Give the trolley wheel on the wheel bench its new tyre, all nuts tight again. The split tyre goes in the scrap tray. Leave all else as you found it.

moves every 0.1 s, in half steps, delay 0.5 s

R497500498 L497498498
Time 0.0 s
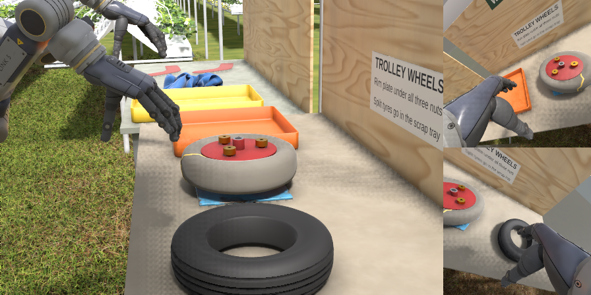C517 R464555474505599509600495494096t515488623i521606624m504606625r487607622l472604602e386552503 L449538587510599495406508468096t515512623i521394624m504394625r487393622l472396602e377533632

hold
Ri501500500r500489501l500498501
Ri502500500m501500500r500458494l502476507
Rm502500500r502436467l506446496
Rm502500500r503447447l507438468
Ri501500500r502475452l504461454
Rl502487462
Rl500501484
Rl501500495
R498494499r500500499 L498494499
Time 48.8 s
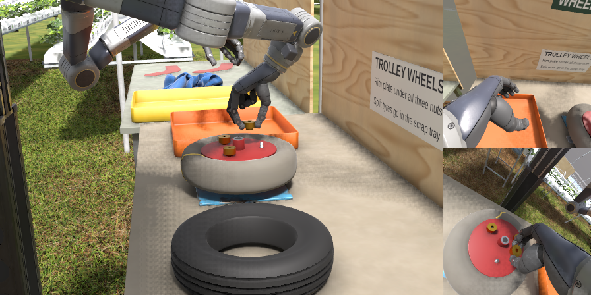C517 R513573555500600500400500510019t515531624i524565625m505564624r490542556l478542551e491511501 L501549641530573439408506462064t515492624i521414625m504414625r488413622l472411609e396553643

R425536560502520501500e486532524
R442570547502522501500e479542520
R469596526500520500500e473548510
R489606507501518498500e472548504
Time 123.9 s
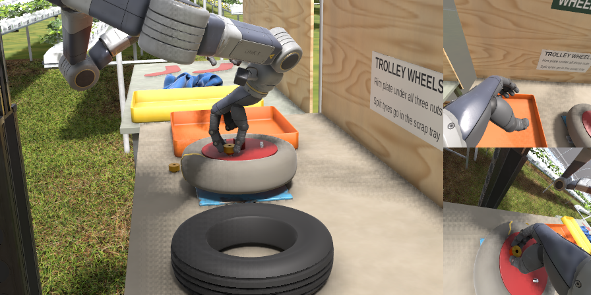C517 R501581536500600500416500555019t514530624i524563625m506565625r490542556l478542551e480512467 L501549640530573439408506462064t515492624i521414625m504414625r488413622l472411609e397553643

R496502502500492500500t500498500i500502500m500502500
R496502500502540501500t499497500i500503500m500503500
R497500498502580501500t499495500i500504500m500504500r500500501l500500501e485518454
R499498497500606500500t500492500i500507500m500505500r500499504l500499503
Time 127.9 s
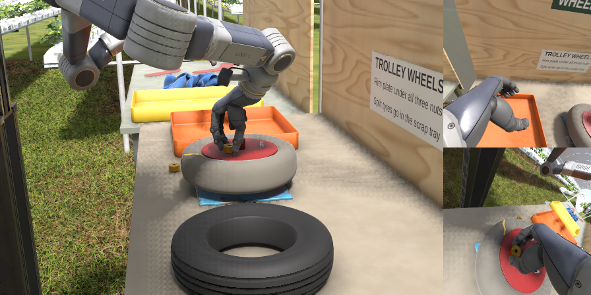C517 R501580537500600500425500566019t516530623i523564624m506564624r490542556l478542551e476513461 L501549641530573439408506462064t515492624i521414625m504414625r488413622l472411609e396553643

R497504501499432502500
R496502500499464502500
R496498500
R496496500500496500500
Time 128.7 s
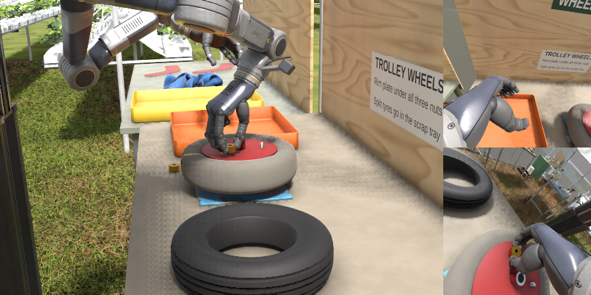C517 R502580537500600500417500445019t514530623i523564624m506564624r490543556l478542550e492504491 L501549641530573439408506462064t515492624i521414625m504414625r488413622l472411609e396553643

R496496500500506500500t501521493i499490497m500490496
R496498500499514502500t500507498i500497499m500496499
R496502500499524502500t500499500i500501500m500501500
R498508499500540500500t500498500i500503500m500502500e495510485
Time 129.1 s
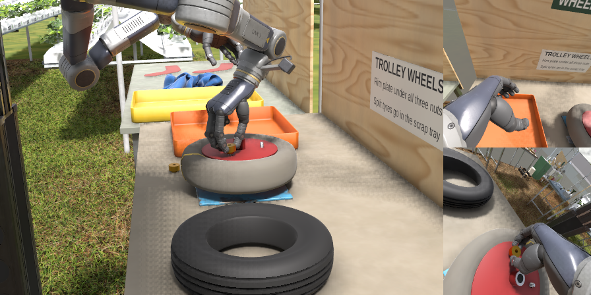C517 R502580537500600500417500444019t514530623i523564624m506565625r490543556l478542550e492504491 L501549641530573439408506462064t515492624i521414625m504414625r488413622l472411609e396553643

R498506499500572500500t500498500i499504500m500504500e485516459
R498502499500602500500t500497500i499504500m500505500
R499498497500616500500t501493500i500506500m500505500r500498504l500498504e462526412
R498498496500616500500t501503501i501498501m500496500r500497511l501497509
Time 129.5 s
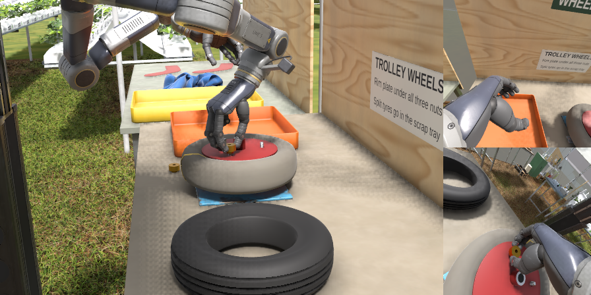C517 R501580537500600500413499450020t514529624i524564624m506565625r490543556l478542550e492504491 L501549641530573439408506462064t515492624i521414625m504414625r488413622l472411609e396553643

R496498495500616500500t501504501i501492501m501496501e440522402
R497498498500612500500t501505500m500496500
R497498498500592500500t500505500m500495500e438516428
R497500498501560498500t501507498i499498499m500497499r500500499
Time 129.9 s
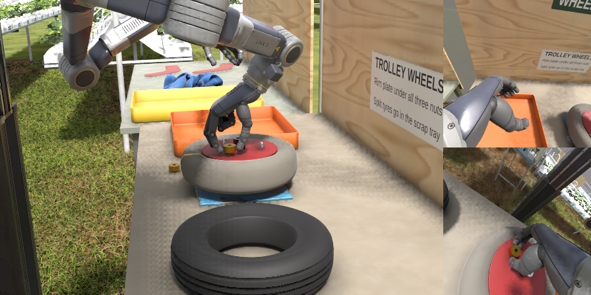C517 R501581537499600500400500508028t514526624i523569625m506570625r490543556l478542550e489509482 L501549641530573439408506462064t515492624i521414625m504414625r488413622l472411609e396553643

R498500499501510498500t502519494i498493497m500492497r500500497l500500498
R500500500500462500500t504528490i498488496m500489495l501500497e529492529
R499500502500422500500t503521493i499490497m500490496r500500497
R499498502500396500500t502521493i498489496r500500497l501501497e570478586
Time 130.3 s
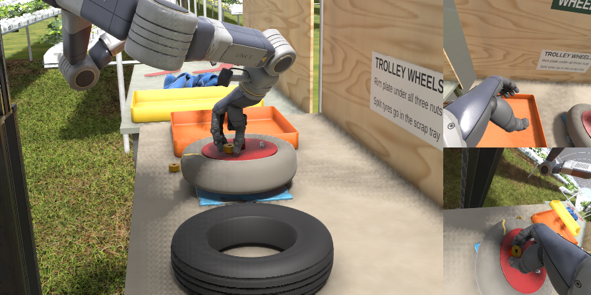C517 R501581537499600500440500580023t515527625i524564626m506566625r490540566l479539559e476513461 L501548640530573439408506462064t515492624i521414625m504414625r488413622l472411609e396553643

R497498501500384500500t502522492i498488496m499489495
R496498500500382500500t500525490i498486495m499489495r500500497l500500498e558474602
R497498498500382500500t495528489i498483495m500489496r500501497l500500498
R497500501501386498500t493528488m500488495l500500498e533474585
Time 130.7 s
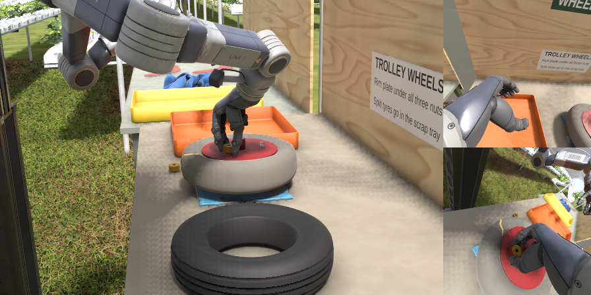C517 R501581536500600500443500582019t515530624i524564625m506565625r490540564l479539558e473514459 L501548640530573439408506462064t515492624i521414625m504414625r488413622l472411609e396553642

R498500499500408500500t490528489r500501497l500501498
R496500502500434500500t489527489i498487495l500501498e514480543
R498496503501464498500t487525489m501487494r500501498
R494494506
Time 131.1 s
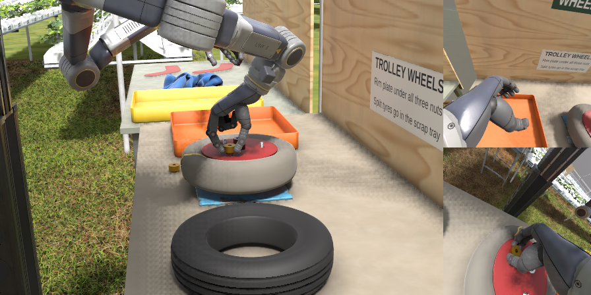C517 R501581537499600500400499503017t524531624i524564625m505563624r490540561l479540555e487509478 L501549641530573439408506462064t515492624i521414625m504414625r488413622l472411609e396553643

R493492508t486521490i499492497m501485493r500501499l500501499
R493490508
Rt485520491i499494498r500501499
Rt490521491i499497499
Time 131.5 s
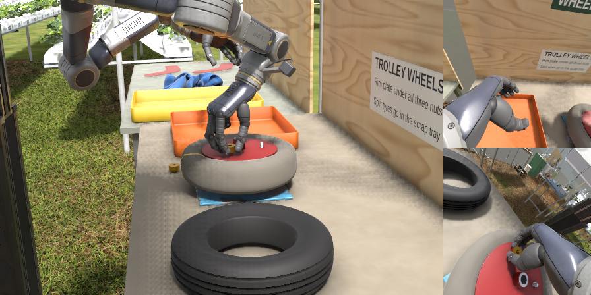C517 R502581536499600499416499446011t524535623i523560624m505564625r490541557l478541552e492505491 L501549640530573439408506462064t515492624i521414625m504414625r488413622l472411609e396553642

R489496510502500501500
Rt493521491i500499500
R489494510t493520492i500499500
R490482508503504499500t494519492i500501500
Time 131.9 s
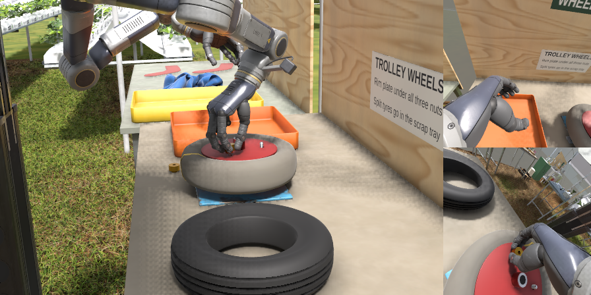C517 R502580536500600499417500444012t519535623i523557623m507566626r490542556l478542551e492503491 L501548640530573439408506462064t515492624i521414625m504414625r488413622l472411609e396553642

R487466511503510499500i500501500m498483492
R465462523502522501500t495516494i499497499m498485494
R441470537500534500500t507513496i499496499m499491497
R421484546500540500500t505486505i501506502m500506504r500498510l501497509e495510488
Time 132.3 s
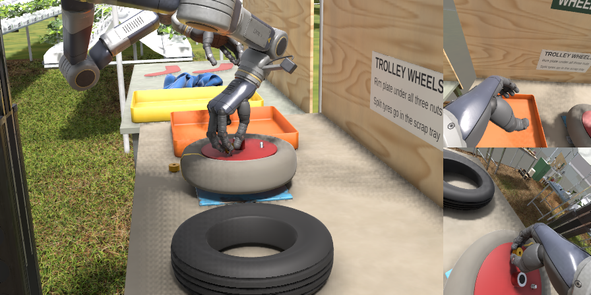C517 R502580536500600499418499443013t514534623i523556623m508567626r490542556l478542551e492503491 L501549640530573439408506462064t515492624i521414625m504414625r488413622l472411609e396553642

R410494554502542501500t505486505e495516492
R406498556502542501500e493524496
R405500558500544500500t501494502r500500502l500500502e492528498
R404506557500546500500r500500501e491530499
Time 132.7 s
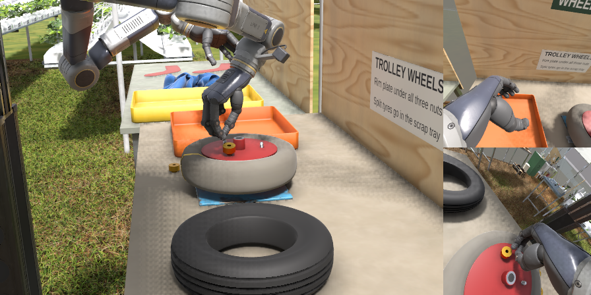C517 R497574540500600500412500453000t509546619i523555623m506556621r490542556l478542551e492502490 L501548641530573439408506462064t515492624i521414625m504414625r488413622l472411609e396553642

R407516554502546501500e488536500
R428548543502550501500e482546492
R452582530502552501500e474556482
R476600513503548499500e467560473
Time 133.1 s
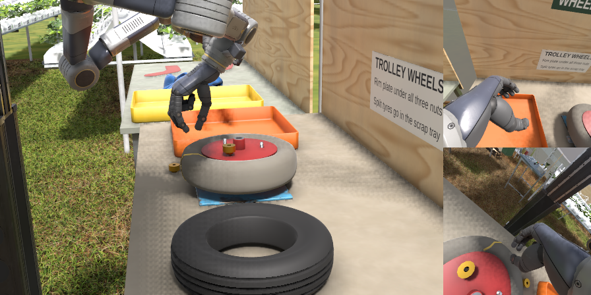C517 R478572552500600500402500482014t514533624i524562625m506562625r490540566l479539559e491505488 L501549641530573439408506462064t515492624i521414625m504414625r488413622l472411609e396553643

R492602502503542499500e464556471
R498586496500534500500e468546479
R498564496500524500500e475534487
R498542499501512498500e484522493
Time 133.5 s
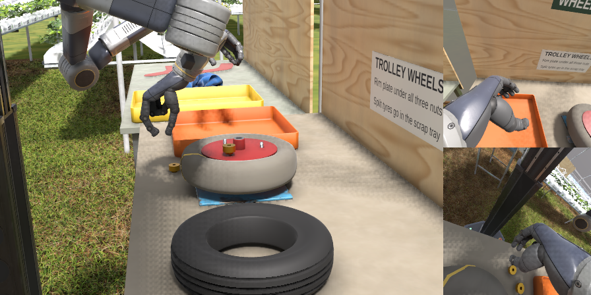C517 R462577562500600499401500513015t515531624i524562625m506562625r490540566l479539559e489513488 L501549641530573439408506462064t515492624i521414625m504414625r488413622l472411609e396553643

R498524499e491512499
R498510499e497504501
hold
hold
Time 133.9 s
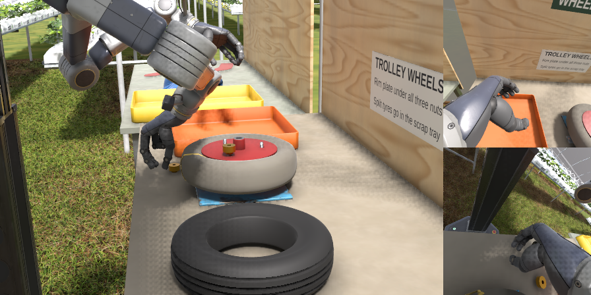C517 R459600564499600499411499545015t515531624i524562625m506562625r490540566l479539559e482525484 L501549641530573439408506462064t515492624i521414625m504414625r488413622l472411609e397553643

hold
hold
R498498499500504500500t500495500i500505500m500505500
R498498499500506500500t500487500i500513500m500513500
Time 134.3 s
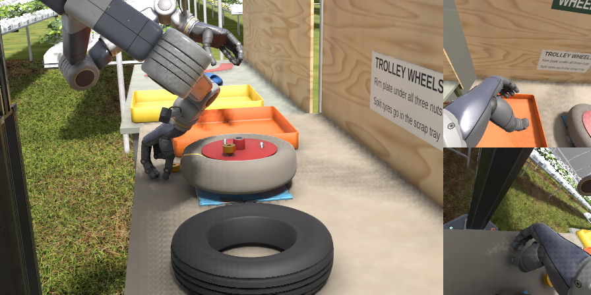C517 R459605564500600500412500548015t515531624i524562625m506562625r490540566l479539559e479528483 L501549641530573439408506462064t515492624i521414625m504414625r488413622l472411609e396553643

R498496499500508500500t500485500i500514500m500515500
R498492499500510500500
R499480497500518500500
R499462497500530500500m500501500
R499438497500552500500e492474444
R499418497501570498500
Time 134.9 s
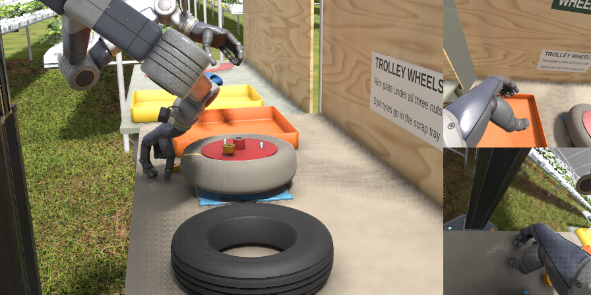C517 R459604564500600500414500550031t515524624i524570625m506570625r490540566l479539559e479528482 L501549641530573439408506462064t515492624i521414625m504414625r488413622l472411609e396553643

R500410496500578500500
R503412495499582502500
R516424489499584502500
R530442481500584500500
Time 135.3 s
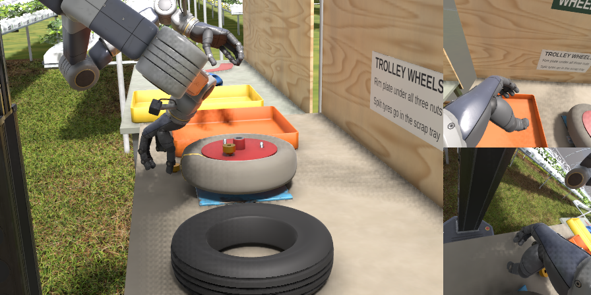C517 R459600564499600500421500562046t515516624i524577625m506578625r490540566l479539559e478527478 L501549641530573439408506462064t515492624i521414625m504414625r488413622l472411609e396553643

R547464468500584500500
R564480459500584500500
R574492451500584500500
R580498447500584500500
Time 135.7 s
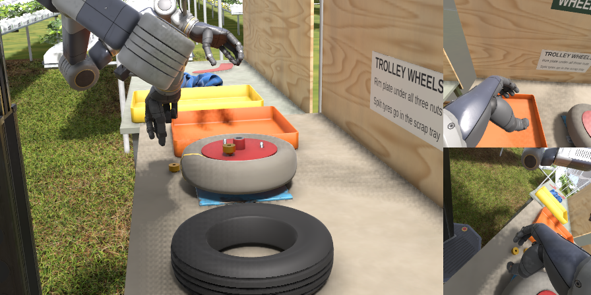C517 R461579563500600500474500597046t515516624i524577625m506577625r490540566l479539559e474520463 L501549641530573439408506462064t515492624i521414625m504414625r488413622l472411609e396553643

R580502447497582501500
R580502447497582501500
R579502449498580499500
R572502452498576499500
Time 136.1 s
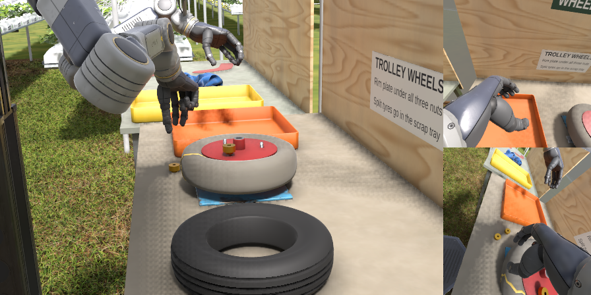C517 R470572557500600500529500596046t515516624i524577625m506577625r490540566l479539559e459527454 L501549641530573439408506462064t515492624i521414625m504414625r488413622l472411609e397553643

R555504463497558501500
R533504475499538502500
R517502487500520500500
R503500495498506499500
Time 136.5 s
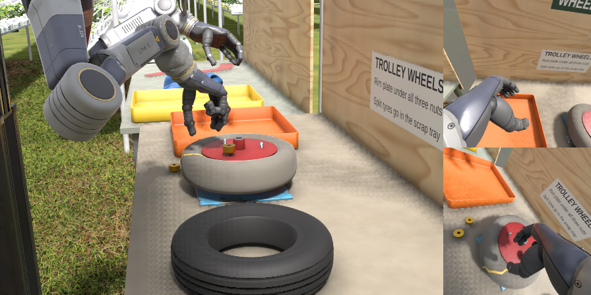C517 R490572544500600501584500554046t515516624i524577625m506577625r490540566l479539559e446537455 L501549641530573439408506462064t515492624i521414625m504414625r488413622l472411609e397553643

R498500499
hold
R497502501t500505500i500497500m500496500
R497512501t501505500i500499501m500498500
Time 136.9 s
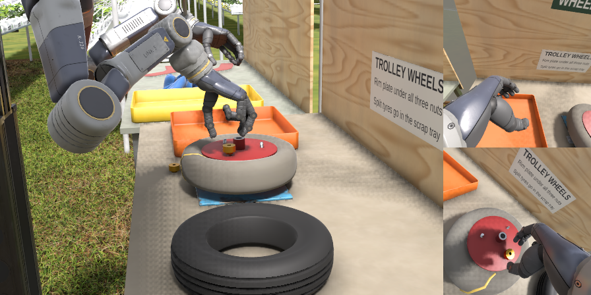C517 R501572537499600501598501518046t515516624i524577625m506577625r490540566l479539559e444545462 L501549641530573439408506462064t515492624i521414625m504414625r488413622l472411609e397553643

R496526500t501515498i499494500m500494499r500500498l500501498
R496534500t500503500i500499500m500499500r499500500l501500500
R497534501t501513497i499493498m500492498r500500498l500500499
R497526501t500495501i501500500m500500501r500500501l500500501
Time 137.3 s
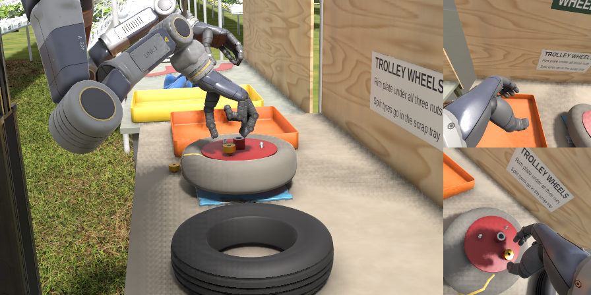C517 R501572537500600500598500517046t515516624i524577625m506577625r490540566l479539559e445545463 L501549641530573439408506462064t515492624i521414625m504414625r488413622l472411609e397553643

R498516499t500500501i500497501m500498501l500500501
Rt499495501i500492501m500495501
Rm500495500
Rt500498500i500494500m500495500
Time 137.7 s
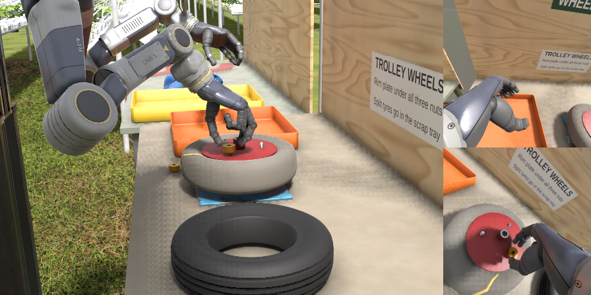C517 R501577537500600500598500518031t515526623i523573625m506573625r490540565l479539558e442546463 L501549641530573439408506462064t515492624i521414625m504414625r488413622l472411609e397553643

Rt500501500i500499500m500499500
Rt501509499i500497499m500497499r500500499l500500499
Rt502520495i499491497m500492497r500500497l500500497
Rt503528490i498486495m499487494l501500497
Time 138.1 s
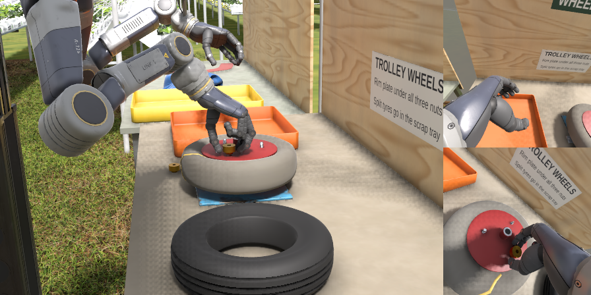C517 R501581537500600500598500518028t515524624i524567626m506568625r490540566l479539560e441546463 L501549641530573439408506462064t515492624i521414625m504414625r488413622l472411609e397553643

R497500498500496500500t503528490i498486495m499487494r500500497
R498498496500476500500t503528490i497484495m499486494r500500497l501501498e510474471
R499496497500452500500t502527490i497484494l501501498
R501496498500430500500r500500497l500500498
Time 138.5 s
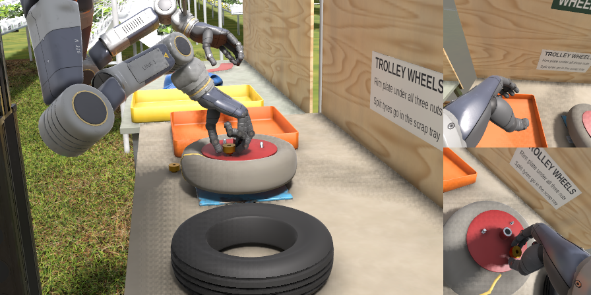C517 R501581537500600500598500518023t515527624i524563625m506565625r490540566l478539559e441546463 L501549641530573439408506462064t515492624i521414625m504414625r488413622l472411609e397553643

R501496498500412500500t499527489m500488495r500500497l500500498
R500494500502410501500
R500494500503420499500t493526489r500501497l500501498
R497494501503426499500t490525490l500501498
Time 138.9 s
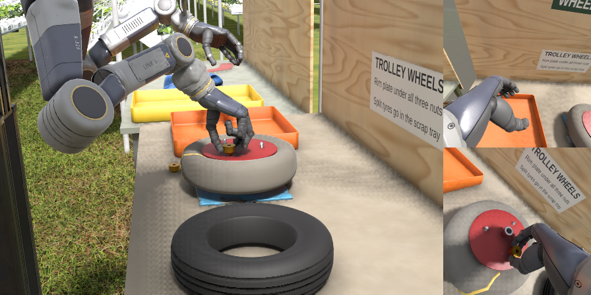C517 R501581537500600500597500525019t517529624i524563625m506564624r490540562l479539556e442544460 L501549641530573439408506462064t515492624i521414625m504414625r488413622l472411609e397553643

R497496501500426500500t487525490
R502496497501426498500i499490496m501488494r499501499l500501499
R504500498503426499500
R504502500500422500500t490523490i499492497m500485493r500501499l500501499
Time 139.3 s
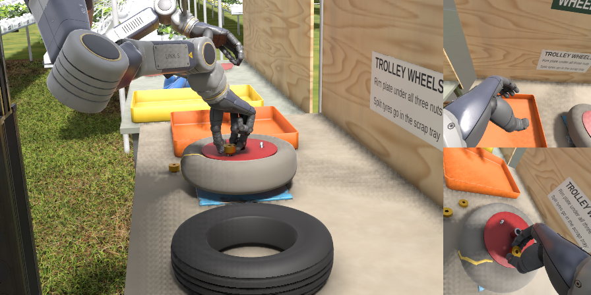C517 R501581537499600499566501575016t524531623i523562625m505561624r490540559l479540554e451524447 L501549640530573439408506462064t515492624i521414625m504414625r488413622l472411609e397553643

R506502501500406500500i499493498r500501499
R508502502500390500500e573502573
R509502505501382498500e583488591
R508502507503380499500e580480601
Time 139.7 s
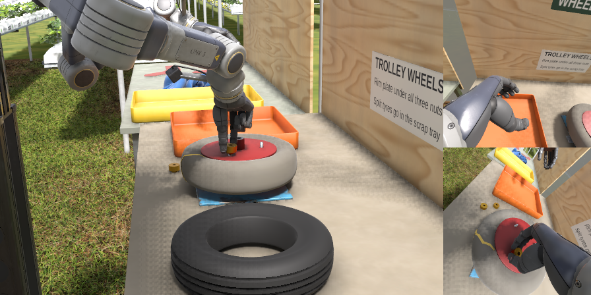C517 R500581537500600500510500599012t520533623i523557623m506564625r490541557l478541552e462510446 L501548641531573439408506462064t515492624i521414625m504414625r488413622l472411609e396553643

R507502509502380501500t499524490i498491496m500486494r500501500e570484609
R505502512500380500500e560480610
R502502513498380499500e547476605
R500502512498384499500e534476592
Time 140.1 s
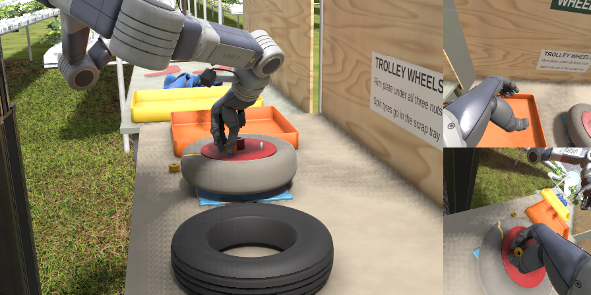C517 R500581536500600499441501580013t519532623i523557624m506564625r490542556l478542551e472512456 L501548640530573439408506462064t515492624i521414625m504414625r488413622l472411609e397553643

R497502512500406500500t494521492i498488495e520482568
R496502511500432500500e512488547
R494500510500464500500
R492498509500488500500
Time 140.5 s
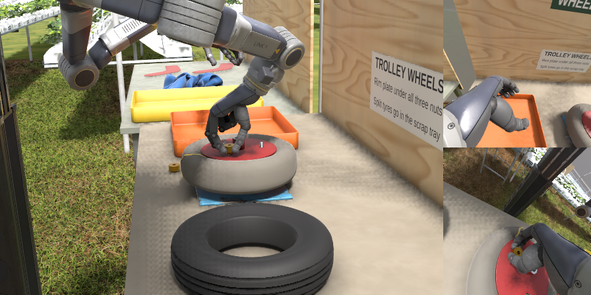C517 R501581536500600500400500504012t522534622i523558624m506564625r490543556l478542551e487508477 L501549640530573439408506462064t515492624i521414625m504414625r488413622l472411609e397553643

R492496509t493521491
R492494509
Rt492520492
hold
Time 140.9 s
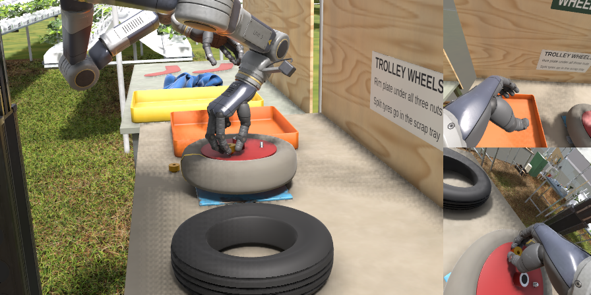C517 R502581536500600500416500445012t523534622i523559624m506564625r490543556l478542551e492503491 L501548640530573439408506462064t515492624i521414625m504414625r488413622l472411609e397553643

hold
R491496511500504500500t496510497i499495498m500492497
R491498511500514500500t501500500i500501500m500499500
R492502509500532500500t501499500i500502500m500501500
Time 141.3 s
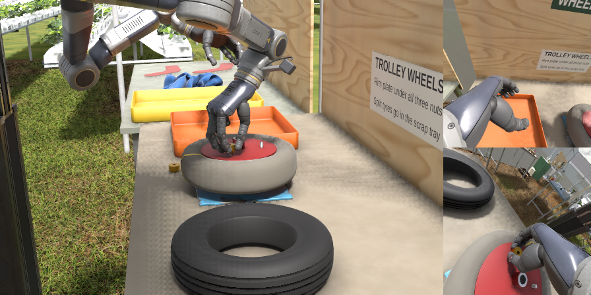C517 R502580536500600500417500444012t522534622i523558624m506565625r490543556l478542551e493502491 L501549640530573439408506462064t515492624i521414625m504414625r488413622l472411609e396553643

R493508508500548500500t500498500i500502500m500502500
R494506506500566500500t498496500i499502500m500503500e489518468
R496504502500576500500t496492500i499507500m500507499r500499502l500499501e484516453
R497502501500580500500t492491500i499508500m500505499r500500504l501497503
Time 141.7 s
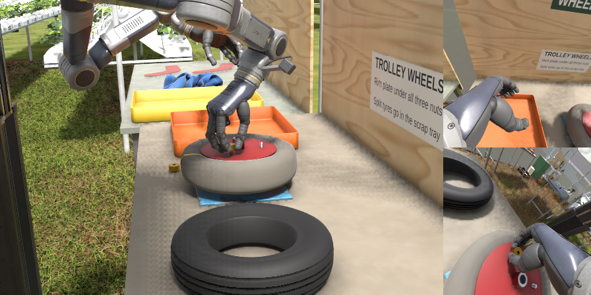C517 R502580536500600500416500446014t521533623i523559624m506565626r490543556l478542551e493502491 L501548640530573439408506462064t515492624i521414625m504414625r488413622l472411609e396553643

R497500498500580500500t491490501i500509500r500499505l500499504e471522439
R496500495500572500500t494495501i500505500r500499503l500499503
R496500495500556500500t498499501i501501500r500497504l500499506
R497500498500532500500r500498504e487506476
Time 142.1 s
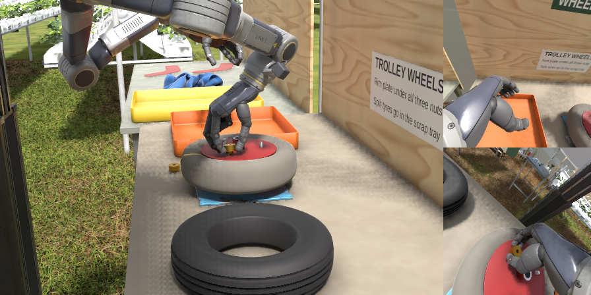C517 R501581537500600500401500483022t523529623i524565625m506568626r490543556l478542551e491505486 L501549641530573439408506462064t515492624i521414625m504414625r488413622l472411609e396553643

Rr500499505
Rr500500502
Rr500500502
Rt500504500i500497500m500496500
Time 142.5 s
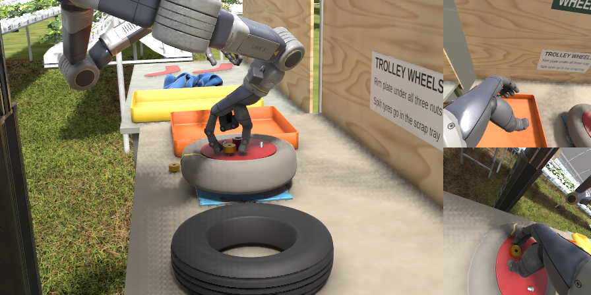C517 R501581537500600500406500533038t515520624i523574625m506573625r490542561l478540554e485509473 L501549641530573439408506462064t515492624i521414625m504414625r488413622l472411609e396553642

Rt500511500i500489500m500489500
Rt500502500i500497501m500498500
Rt501509498i499497500m500497499r500500499l501501499
Rt502518494i498495498m499494497r500500497l501501498
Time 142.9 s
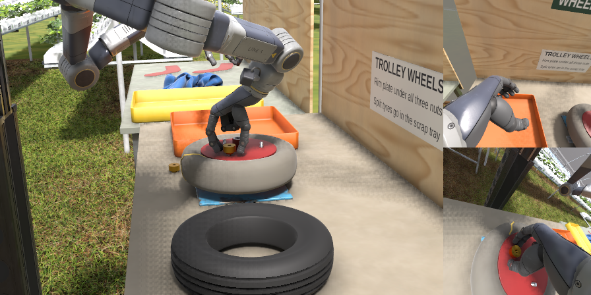C517 R501581537500600500411500546036t515521624i524573625m506573625r490540565l478539559e483510470 L501549641530573439408506462064t515492624i521414625m504414625r488413622l472411609e396553643

Rt503529489i498488496m499487495l501501497
Rt503528489i499488496r500500497
R496498500t503528490i499487496m500488496r500500497l500500498
Rr500500497l500500498
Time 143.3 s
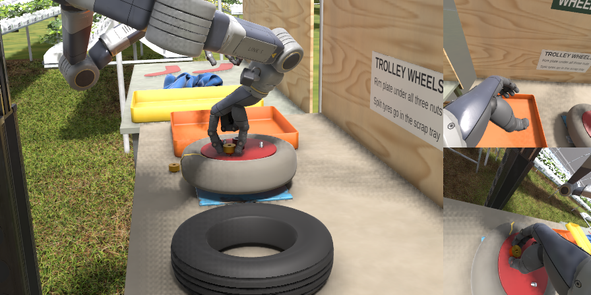C517 R501581537500600500411500546025t515526625i524566626m507567625r490540566l478539559e483510470 L501549641530573439408506462064t515492624i521414625m504414625r488413622l472411609e396553643

R496494500r500500497l500500498
R496492500t502528489r500500497l501501498
R496490500
R496488500m500488495r500501497l500501498
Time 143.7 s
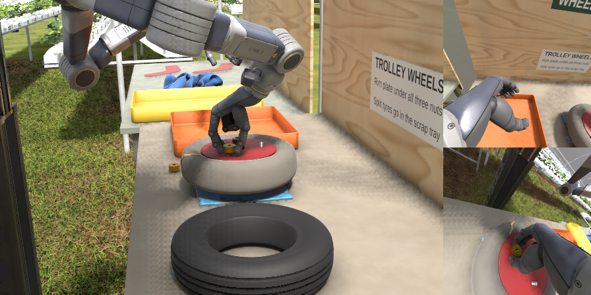C517 R502582537500600500411500546020t516530623i524565625m506565624r490540563l479540556e483510470 L501549641530573439408506462064t515492624i521414625m504414625r488413622l472411609e396553642

hold
hold
Rt503527489r499501499l500501498
hold
